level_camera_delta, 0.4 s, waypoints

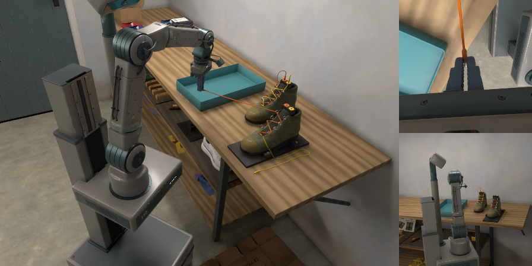R 29 654 1134, 0 100 1, -45 1 -89, 5. Base. Camera 820, 2 62 78, 100 -4 0

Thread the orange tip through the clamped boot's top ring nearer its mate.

R492500504500500500495 B500500500
